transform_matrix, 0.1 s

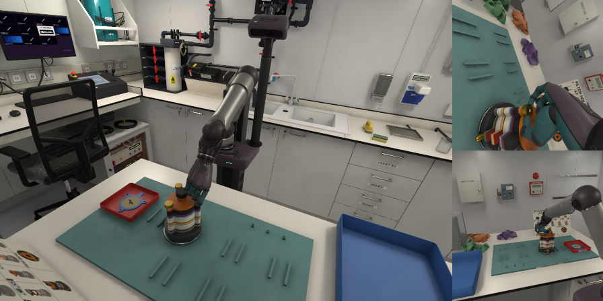R 610 167 164, 16 -30 -94, 87 49 0, 10, tips 14 30 107, 18 65 108, 6 45 63, -10 43 56, -22 41 51. Base. Camera 1087 473 661, -81 -35 -47, -43 90 6
matrix: -0.458 0.874 0.162 0.610 0.821 0.486 -0.299 0.167 -0.340 -0.005 -0.940 0.164; gripper: 0.010; thumb: 0.014 0.030 0.107; index: 0.018 0.065 0.108; middle: 0.006 0.045 0.063; ring: -0.010 0.043 0.056; little: -0.022 0.041 0.051
base: 0.000 0.000 0.000

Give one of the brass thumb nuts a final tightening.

matrix: -0.454 0.877 0.160 0.610 0.823 0.481 -0.302 0.166 -0.341 -0.005 -0.940 0.163; gripper: 0.015; thumb: 0.013 0.025 0.107; index: 0.018 0.069 0.108; ring: -0.011 0.042 0.056
